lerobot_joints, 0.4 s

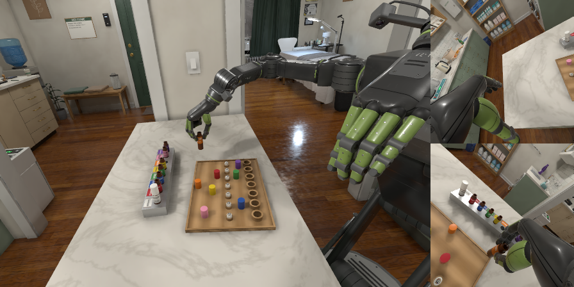R joints 90 77 -89 104 -117 62 -132, 515 -421 142, 3 0 -100, 97 -24 3, 13, tips 15 32 124, 24 61 125, 7 61 125, -10 41 57, -22 41 51. L joints 113 41 -77 113 82 -97 71, 448 128 335, 0 0 -100, -100 0 0, 96, tips 15 12 123, 21 -106 124, 4 -106 125, -13 -107 122, -28 -104 102. Torso joints 453. Base. Camera 746 290 511, -33 -81 -48, -91 41 -6
{"right_j1.pos": 89.6, "right_j2.pos": 77.0, "right_j3.pos": -88.8, "right_j4.pos": 103.9, "right_j5.pos": -117.4, "right_j6.pos": 62.2, "right_j7.pos": -132.2, "right_grip.pos": 14, "right_thumb_x.pos": 15.2, "right_thumb_y.pos": 32.4, "right_thumb_z.pos": 123.7, "right_index_x.pos": 23.6, "right_index_y.pos": 60.7, "right_index_z.pos": 124.9, "right_middle_x.pos": 6.5, "right_middle_y.pos": 60.7, "right_middle_z.pos": 124.9, "right_ring_x.pos": -10.0, "right_ring_y.pos": 41.3, "right_ring_z.pos": 57.0, "right_little_x.pos": -21.5, "right_little_y.pos": 40.8, "right_little_z.pos": 51.4, "left_j1.pos": 113.1, "left_j2.pos": 41.0, "left_j3.pos": -77.2, "left_j4.pos": 113.3, "left_j5.pos": 81.8, "left_j6.pos": -97.4, "left_j7.pos": 70.7, "left_grip.pos": 100, "left_thumb_x.pos": 15.0, "left_thumb_y.pos": 12.0, "left_thumb_z.pos": 123.1, "left_index_x.pos": 21.1, "left_index_y.pos": -105.6, "left_index_z.pos": 124.2, "left_middle_x.pos": 4.0, "left_middle_y.pos": -106.2, "left_middle_z.pos": 125.3, "left_ring_x.pos": -12.5, "left_ring_y.pos": -106.9, "left_ring_z.pos": 121.5, "left_little_x.pos": -28.1, "left_little_y.pos": -104.4, "left_little_z.pos": 102.2, "t1.pos": 453.0, "forward.pos": 0.0, "left.pos": 0.0, "turn_left.pos": 0.0}

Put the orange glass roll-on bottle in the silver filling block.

{"right_j1.pos": 89.8, "right_j2.pos": 62.2, "right_j3.pos": -88.6, "right_j4.pos": 76.7, "right_j5.pos": -116.5, "right_j6.pos": 60.7, "right_j7.pos": -135.7, "right_grip.pos": 0, "right_thumb_x.pos": 16.2, "right_thumb_y.pos": 45.7, "right_thumb_z.pos": 119.6, "right_index_x.pos": 22.5, "right_index_y.pos": 54.6, "right_index_z.pos": 123.1, "right_middle_x.pos": 6.1, "right_middle_y.pos": 54.2, "right_middle_z.pos": 122.3, "right_ring_x.pos": -10.2, "right_ring_y.pos": 42.5, "right_ring_z.pos": 55.9, "right_little_x.pos": -21.3, "right_little_y.pos": 41.4, "right_little_z.pos": 50.9, "left_j1.pos": 113.1, "left_j2.pos": 41.0, "left_j3.pos": -77.2, "left_j4.pos": 113.4, "left_j5.pos": 81.8, "left_j6.pos": -97.4, "left_j7.pos": 70.7, "left_grip.pos": 100, "left_thumb_x.pos": 15.0, "left_thumb_y.pos": 12.0, "left_thumb_z.pos": 123.1, "left_index_x.pos": 21.1, "left_index_y.pos": -105.6, "left_index_z.pos": 124.2, "left_middle_x.pos": 4.0, "left_middle_y.pos": -106.2, "left_middle_z.pos": 125.3, "left_ring_x.pos": -12.5, "left_ring_y.pos": -106.9, "left_ring_z.pos": 121.5, "left_little_x.pos": -28.1, "left_little_y.pos": -104.4, "left_little_z.pos": 102.2, "t1.pos": 453.6, "forward.pos": -0.1, "left.pos": -0.1, "turn_left.pos": 0.0}
